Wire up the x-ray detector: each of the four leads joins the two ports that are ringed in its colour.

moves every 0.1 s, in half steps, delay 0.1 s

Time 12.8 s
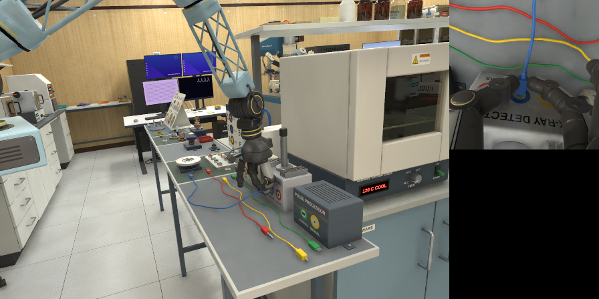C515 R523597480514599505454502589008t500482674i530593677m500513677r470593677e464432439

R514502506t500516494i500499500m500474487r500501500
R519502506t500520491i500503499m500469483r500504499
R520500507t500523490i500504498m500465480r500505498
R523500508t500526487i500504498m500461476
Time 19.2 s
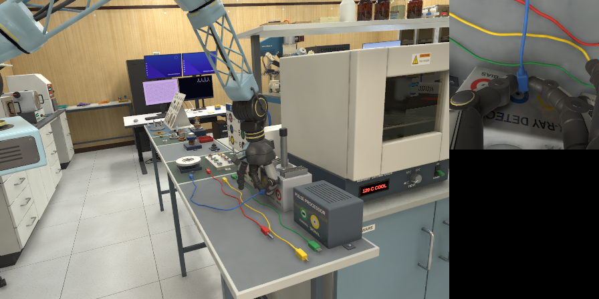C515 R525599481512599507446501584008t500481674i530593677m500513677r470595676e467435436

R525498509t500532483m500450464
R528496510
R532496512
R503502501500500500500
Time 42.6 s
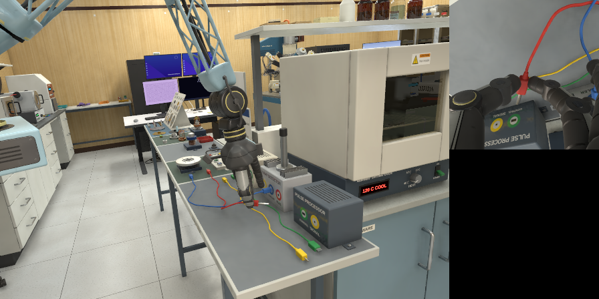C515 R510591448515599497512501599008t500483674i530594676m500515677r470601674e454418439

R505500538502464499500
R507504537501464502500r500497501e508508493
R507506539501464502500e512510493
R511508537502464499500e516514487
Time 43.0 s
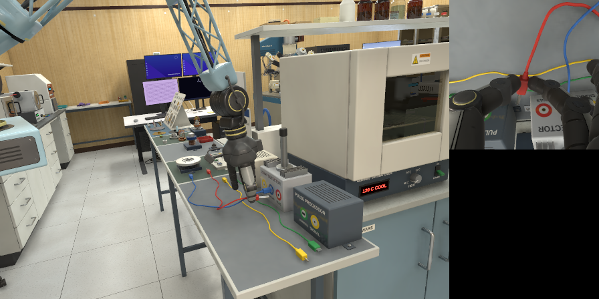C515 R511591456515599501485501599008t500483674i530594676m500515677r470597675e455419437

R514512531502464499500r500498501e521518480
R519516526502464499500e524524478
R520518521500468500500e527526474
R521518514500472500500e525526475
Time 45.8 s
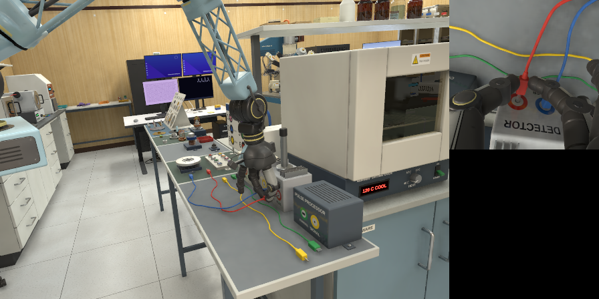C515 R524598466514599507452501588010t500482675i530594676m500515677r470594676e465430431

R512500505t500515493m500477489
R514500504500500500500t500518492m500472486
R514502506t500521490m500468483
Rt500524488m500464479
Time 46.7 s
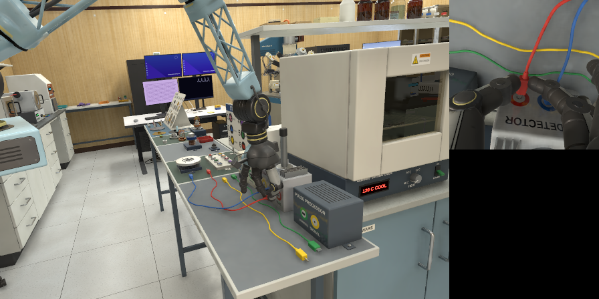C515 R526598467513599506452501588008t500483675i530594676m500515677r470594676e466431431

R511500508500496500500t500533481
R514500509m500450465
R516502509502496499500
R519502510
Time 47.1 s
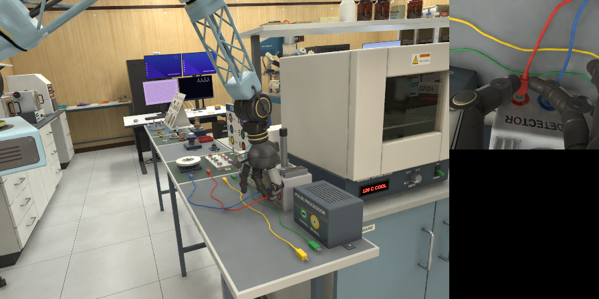C515 R526598467513599506451501587008t500484674i530594676m500515677r470594676e466431431

R519502510
R519500510
R517500511
R517502511
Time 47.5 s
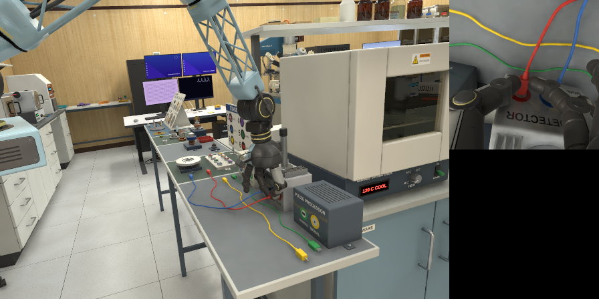C515 R529598468513599507450501587008t500484674i530594676m500515677r470594676e467433430

R520502512
R501502502500500500500
R500502504
hold
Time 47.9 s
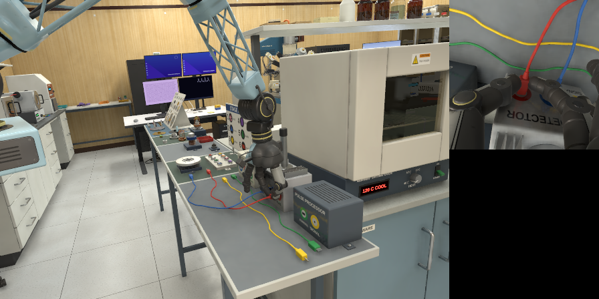C515 R529598468512599506451501587008t500484674i530594676m500515677r470594676e467433430

hold
hold
hold
R498502505501498497500
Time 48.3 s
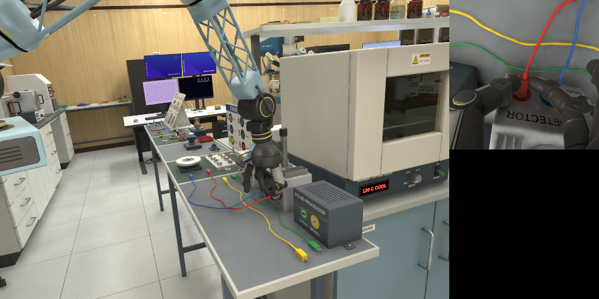C515 R529598468512599506451501587008t500484674i530594676m500515677r470594676e467433430

R497502504
R497502504
hold
hold
Rt500517492m500472486
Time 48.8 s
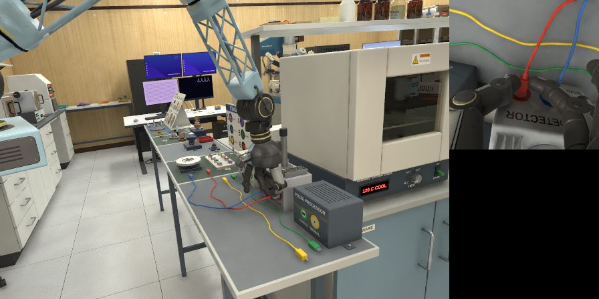C515 R528598468513599506450501587009t500483674i530594676m500515677r470594676e467432431

Rt500501500m500499500
Rt500499500m500500501
R499502503m500501500
R499502503t500501499
R499498503t500500499i500502499m500501499r500502499
R493486499500498500500t500496500i500504498m500506500r500504498
R483472502500494500500t500490500i500517491m500510500r500515492
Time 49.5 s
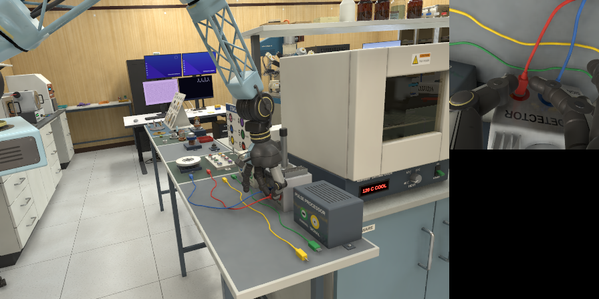C515 R528597468513599507450501587014t500479675i530595676m500517677r470595676e466432431

R467460522500486500500t500486501i500520489m500511501r500520488
R454460550500480500500t500491501i500516490r500519488
R449474575500476500500t500496501i500514490r500515489
R452490587498474501500i500510492m500502500r500510492
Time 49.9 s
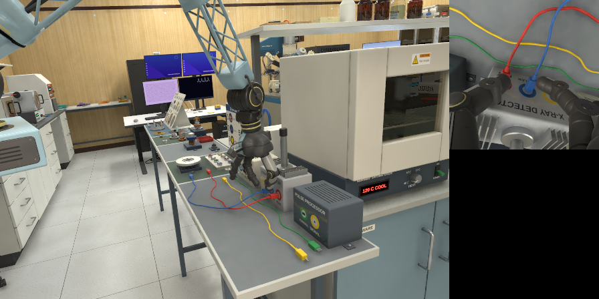C515 R521590475513599508441501581036t500468675i530614665m500528678r470616664e462426431

R454500591499474503500i500508494r500507495
R452500592501474502500
R451500590500476500500
R452500592500474500500
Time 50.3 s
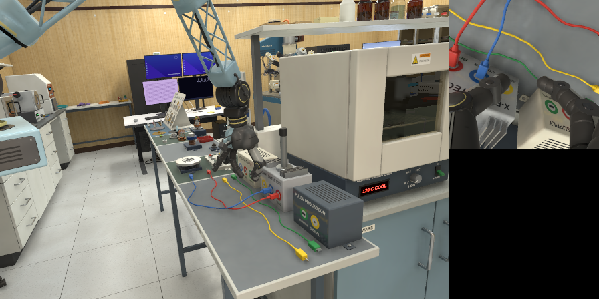C515 R511589494510599510427501568038t500468676i530625657m500529678r470625657e459425440

R453500594500474500500
R455500590500474500500
R455500590498476501500
R452502592499476503500
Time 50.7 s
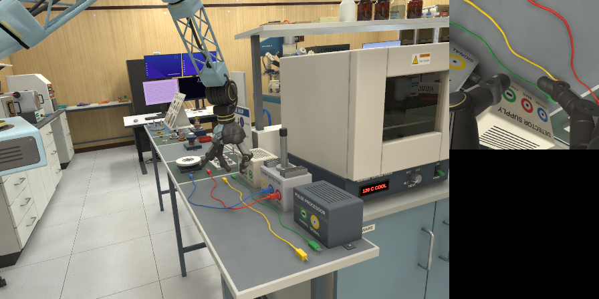C515 R501589513509599511415502553038t500468676i530624657m500529678r470625657e456427450

R454506591501474502500
R455512585500474500500
R462526573500476500500
R469540560500480500500
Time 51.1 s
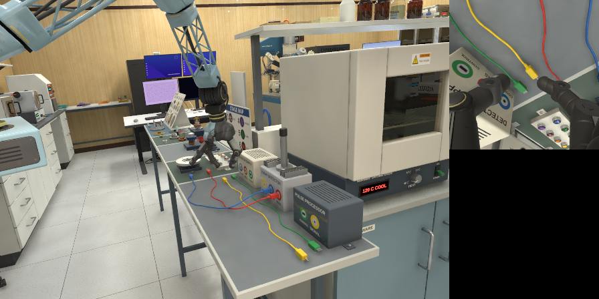C515 R491591532506599511407501536038t500468676i530624657m500529678r470625657e455431459

R481536537502486499500
R489524522502492499500
R497512506
hold
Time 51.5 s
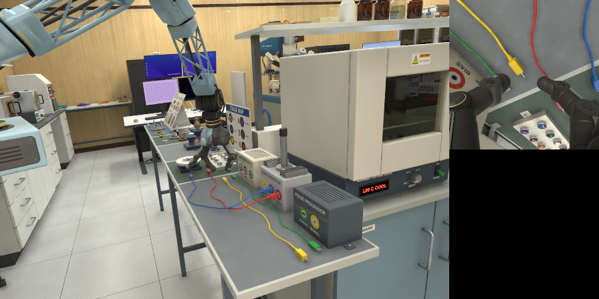C515 R487598539505599512404502528038t500468676i530624657m500529678r470625657e455438466

hold
hold
R498498501
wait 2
R500498500
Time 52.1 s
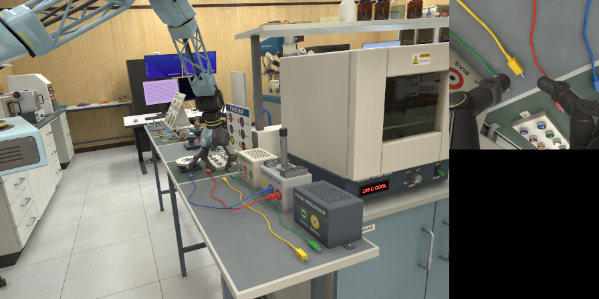C515 R487598539505599512404501528038t500468676i530624657m500529678r470625657e455438466

hold
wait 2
R505510502499504503500
R511520503499508503500
R514534506499510503500
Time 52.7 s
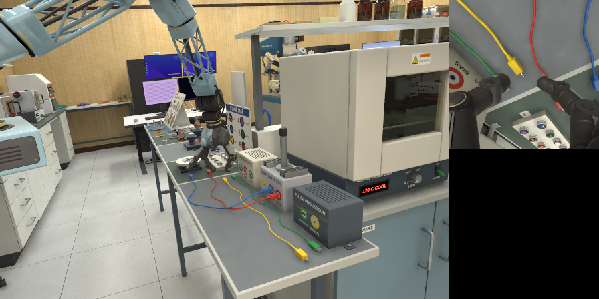C515 R487598540505599512404501529038t500468676i530624657m500529678r470625657e456439466

R513542507500508500500
R505538502500498500500
R500526496500486500500
R497512490502474499500
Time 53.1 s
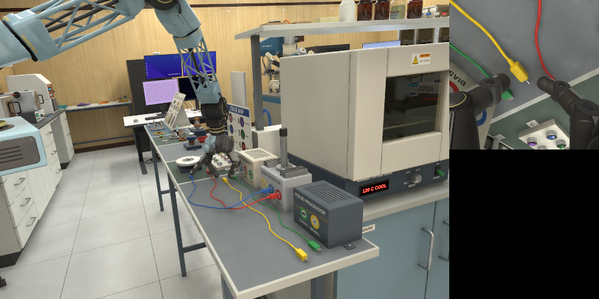C515 R490606541504599511405500533038t500468676i530624657m500529678r470625657e458446468

R493504488502468499500
R493500488503466501500
R496500488503464501500
R498500488503464501500
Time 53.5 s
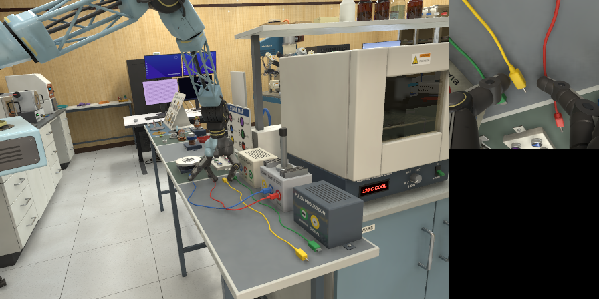C515 R489608539501599513401500512038t500468676i530624657m500529678r470625657e462448463

R496498488502464499500e519508472
R496498488502466499500e517508473
R498500488501466502500e520512469
R499500489501466502500e524518464
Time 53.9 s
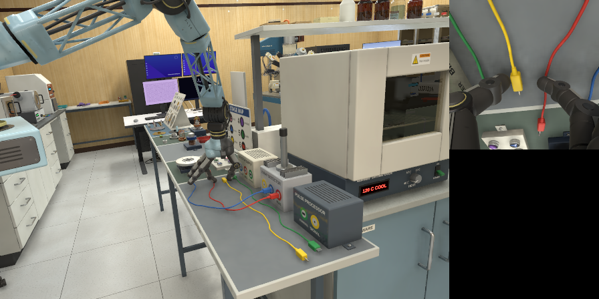C515 R488607536499599514401501485038t500468676i530624657m500529678r470625657e466450457

R503500489501466502500e522516465
R501500493503472501500e519516472
R502500495503480501500
R501500497500490500500
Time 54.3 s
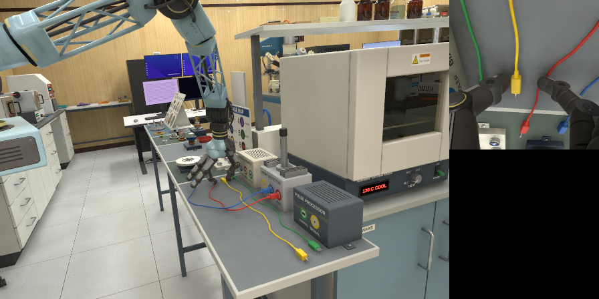C515 R488607534494599514407500462038t500468676i530624657m500529678r470625657e471453450

hold
R498500501
hold
hold
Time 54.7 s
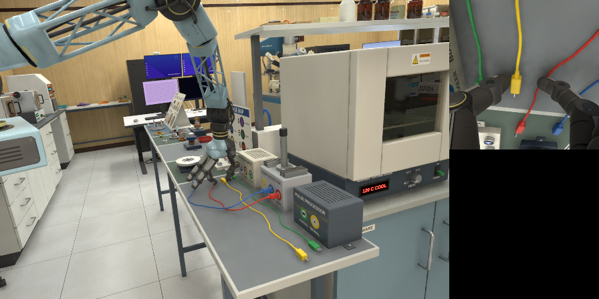C515 R488607534494599513409500458038t500468676i530624657m500529678r470625657e472454449

hold
R500500500
R502502499
hold
hold
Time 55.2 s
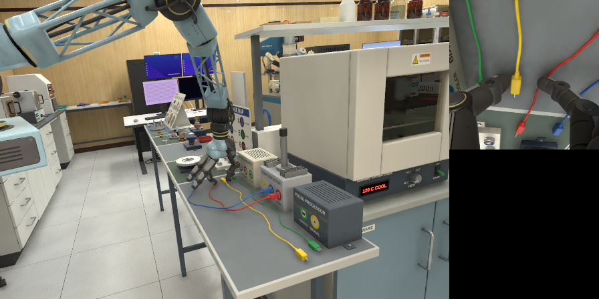C515 R488608533494599513409500458038t500468676i530624657m500529678r470625657e472454449

R499500498
hold
R500500500500496500500
R500500500500492500500
R502500499500486500500
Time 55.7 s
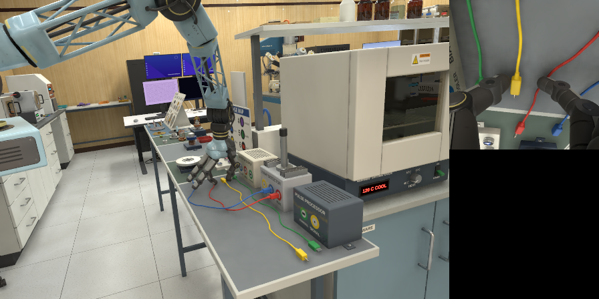C515 R488608533494599513410500457038t500468676i530624657m500529678r470625657e472454449

R503500501502478499500
R503500501502476499500
R503500501502478499500
R502500499500484500500
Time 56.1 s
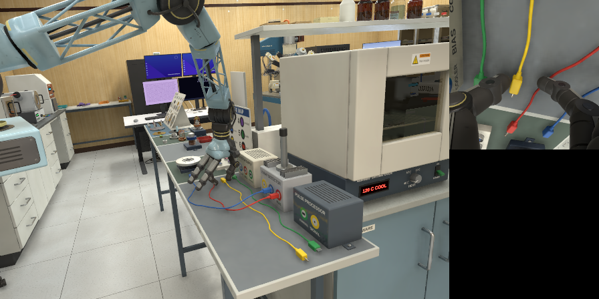C515 R489608533492599513417501444038t500468676i530624657m500529678r470625657e473456447

R500500500500490500500
R501500502500494500500t500503500m500496500
R503502501t500505500m500495500
R504504503t500505500m500495500
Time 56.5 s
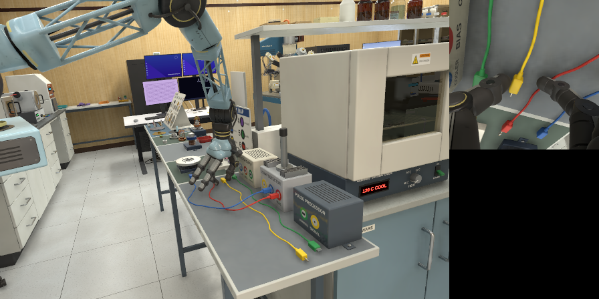C515 R489608534491599512422501438035t500469676i530624657m500527678r470625657e474458445

R504502503t500505500m500495500
R504504503t500505500m500495500
R504504503t500505500m500495500
R504504503t500505500m500495500
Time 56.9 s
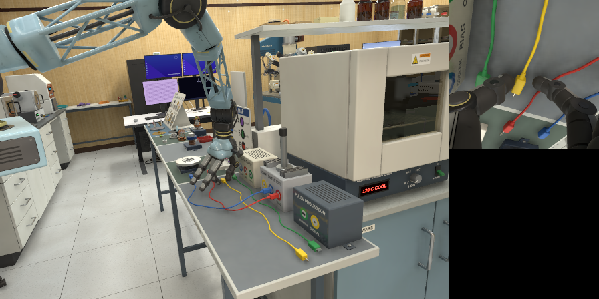C515 R490608534492599512422501438024t500475676i530624657m500522678r470625657e475459446

R504506503t500505500m500495500
R503506501t500505500m500495500
Rt500504500m500495500
Rt500505500m500499500
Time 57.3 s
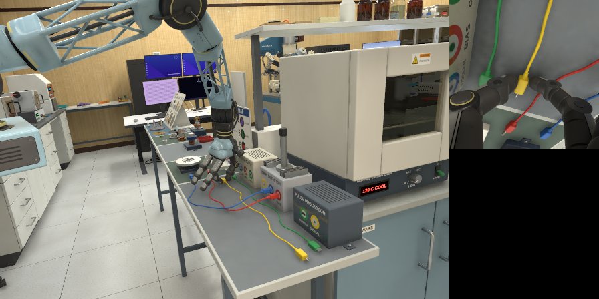C515 R491608535492599513422501438015t500479676i530624657m500517678r470625657e475459446

R499506498t500511496i500498501m500484493r500498501
Rt500522490i500495504m500467482r500495504
Rt500530484i500493506m500455471r500493506
Ri500492506m500457472r500492506
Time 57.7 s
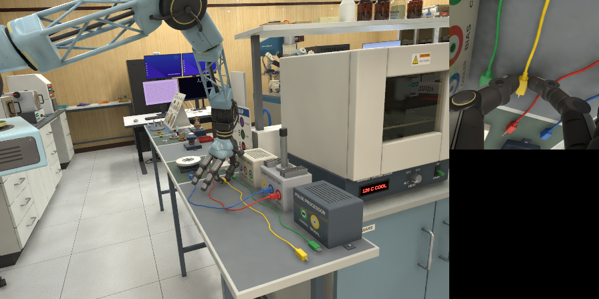C515 R491608535492599513422502438009t500482675i530621660m500514677r470621660e475459446

Rt500529485i500492506m500456473r500492506
Ri500492506r500492506
R497496499500502500500i500492505m500456472r500492505
R497484499500504500500i500492505r500492505
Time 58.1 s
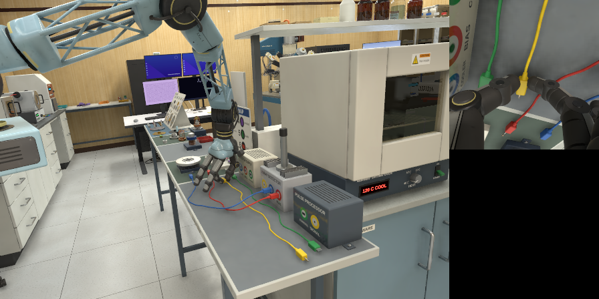C515 R491608535492599513422501438008t500482675i530612667m500514677r470612667e475459446

R501470497500512500500t500527487i500492505m500459475r500492505
R503462494499526503500t500522490i500492505m500466481r500492505
R504464486499534503500t500516493i500492504m500473487r500492504
R506468478498536501500t500517493i500494503m500472486r500493503
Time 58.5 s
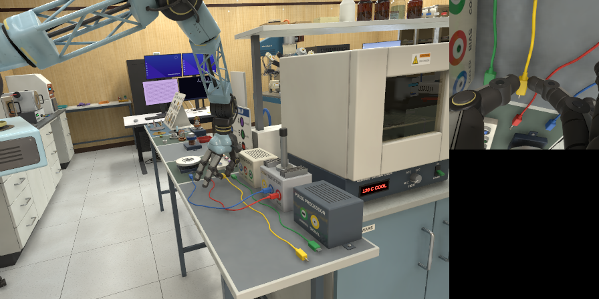C515 R491602534493599514414501449008t500482675i530601674m500514677r470601674e473454445

R509474470500536500500t500520491m500468483
R511482465500536500500t500523489i500497501m500464479r500496502
R514490463498536501500t500526487m500460476
R513496461498536501500t500529485m500456472r500498500
